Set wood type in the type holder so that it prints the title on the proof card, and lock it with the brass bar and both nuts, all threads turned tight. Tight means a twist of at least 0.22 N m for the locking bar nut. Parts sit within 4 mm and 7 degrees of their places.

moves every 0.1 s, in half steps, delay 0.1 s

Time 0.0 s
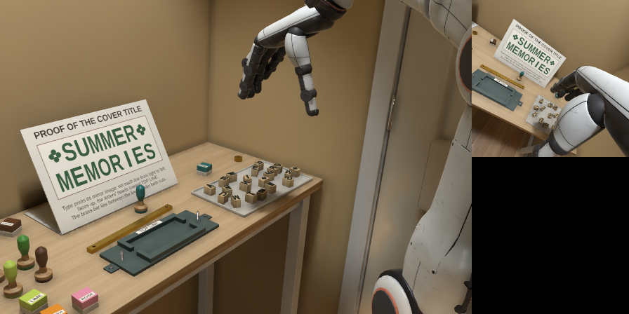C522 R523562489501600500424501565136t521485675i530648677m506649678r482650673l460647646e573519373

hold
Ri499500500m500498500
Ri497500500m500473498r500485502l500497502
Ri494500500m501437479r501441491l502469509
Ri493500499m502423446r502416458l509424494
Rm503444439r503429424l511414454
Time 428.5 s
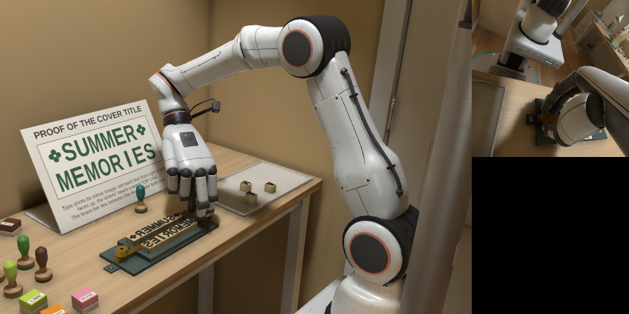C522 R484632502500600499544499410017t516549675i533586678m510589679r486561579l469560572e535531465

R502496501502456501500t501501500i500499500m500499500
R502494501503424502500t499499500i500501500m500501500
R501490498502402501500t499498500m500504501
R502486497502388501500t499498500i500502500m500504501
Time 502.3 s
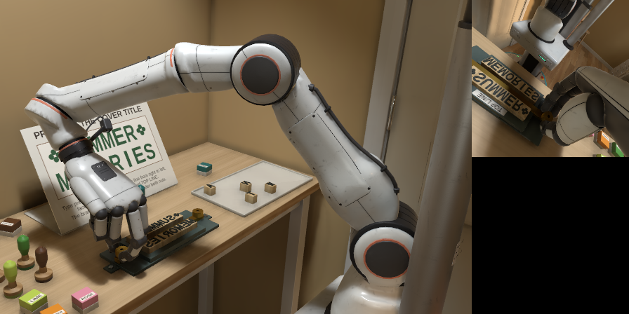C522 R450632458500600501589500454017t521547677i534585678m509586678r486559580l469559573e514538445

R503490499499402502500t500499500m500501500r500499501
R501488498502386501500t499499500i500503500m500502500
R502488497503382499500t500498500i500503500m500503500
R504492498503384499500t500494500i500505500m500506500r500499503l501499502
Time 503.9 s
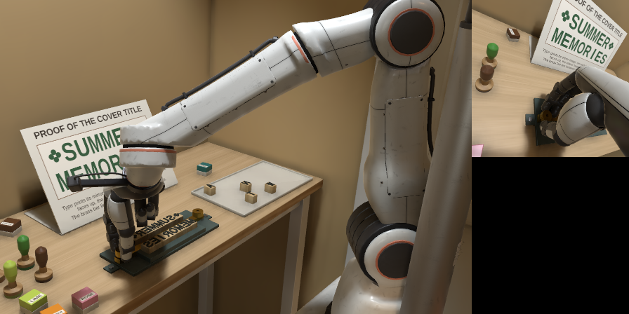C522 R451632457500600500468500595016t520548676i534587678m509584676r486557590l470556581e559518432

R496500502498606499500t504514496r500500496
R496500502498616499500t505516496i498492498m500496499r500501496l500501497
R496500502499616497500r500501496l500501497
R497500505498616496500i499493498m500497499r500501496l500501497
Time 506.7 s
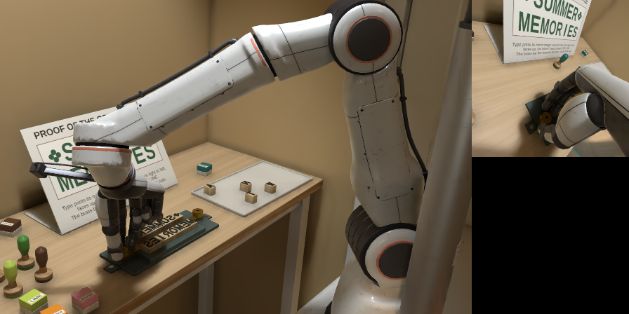C522 R450631458501600499498501600026t522543677i534590678m509589677r486557591l470556582e545521431

R504502500501410505500t500501500i500496500m500496500
R504500500500438504500t500504498i500499499m500501500r500500499l500500499
R504500500500504504500t500511497i499497499m500499500r500500496l500500496
R501500498499562502500t501517495i499494497m500497498l501500496
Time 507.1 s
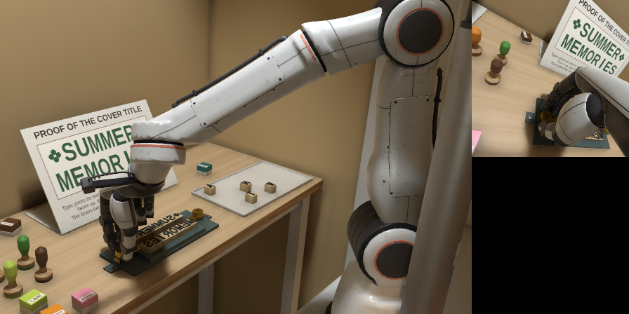C522 R451632458500600500451500587018t522547676i534587678m509585677r486557592l470555583e562518432

R498502499500590500500t501518494i498491497m500493497r500500496l501501496
R497502501500600500500t503516495r500500496l501501496
R498500503500610500500t504517495i498490498m500494498r500500496
R498500503499614497500t505517495r500501496l501501497
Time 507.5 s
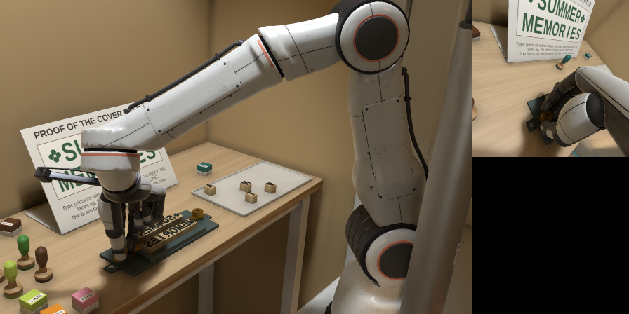C522 R450632457498600500524500597014t519549676i533586677m509583676r486557587l470556578e541522430

R497500505498616496500i499492498r500501496l500501497
R497502505497618498500t506516496m499496499r500501496l500501497
R501502505497618498500t507514496i498495498m500496499r499501496l500501497
R505502503497618498500t510512497i497498499m500495499l500501497
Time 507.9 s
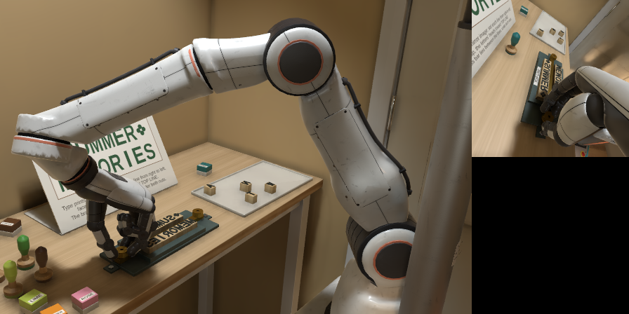C522 R449632458499600501590501545014t521549676i534582677m508586677r486558582l470558575e520532434

R505502503497622498500t504510497i498501500m500494497r499502498l500501498
R503502502496618500500m500495498r500502498
R502502504496604500500t501509498m500494498l500501499
R502502504496582500500t501507498i500499500m500495498r500501499
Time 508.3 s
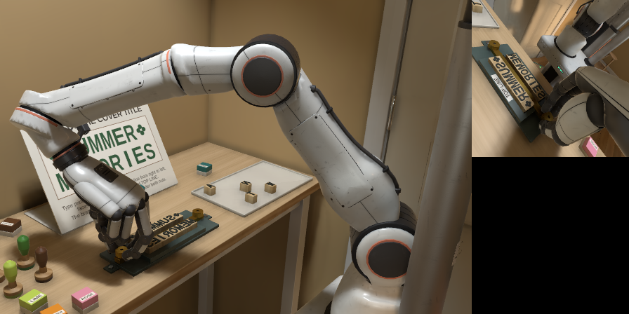C522 R450632458500600502592500461015t523549676i533584677m508586677r486560580l469559572e514538444

R503500502496522502500t500503499i500499500m500498499
R503496499498454503500t500499500i500499500m500501500r500499501l500499501
R503492499499410502500t500499500i500500499
R503488499500390500500t499498500i500501499m500502500
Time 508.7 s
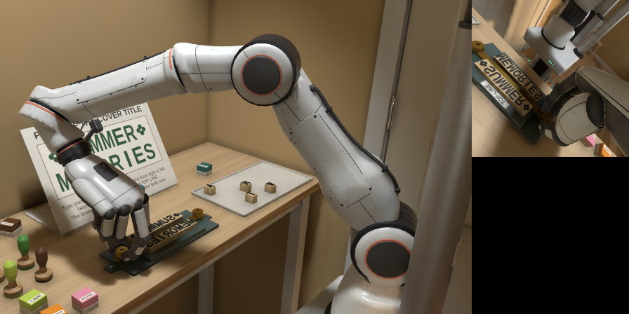C522 R450632458500600500596500471018t524547676i534585678m508587677r486560580l468559573e514538445

R501488498502386501500t499499500i500500499m500503500
R503490495504384500500t499496500i500504501m500504500
R504494498504384500500i500503501m500503500
R504496498503382502500t499497500i500503500r500499503l501500502
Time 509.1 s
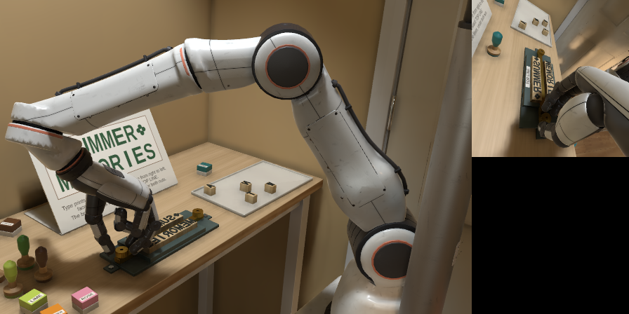C522 R450630458500600499577501564025t523543676i534588677m508591677r486559581l468559573e524530433

R505498499503386502500t499498500i500503500m500501500l500500504
R505502499503390502500t499502500i500500501m501500501r500498513l502497511
R504506500501394503500t499505500i500498501m501497501
R504506500501398503500m500496500l501498507
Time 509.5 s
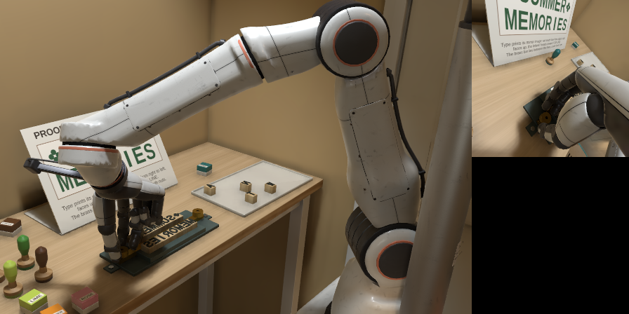C522 R450631458501600499512501599027t522543676i534590678m509591678r486557589l469556581e541522431

R504504500502404504500t500504500i500495500m500496500
R504502500501412505500t500502499i500498499m500501500r500501500
R503500502500454504500t501509497i499496498m500499499r500501497l500500497
R502500501498524503500t501516495i499493497m500497499r500500496l501500496
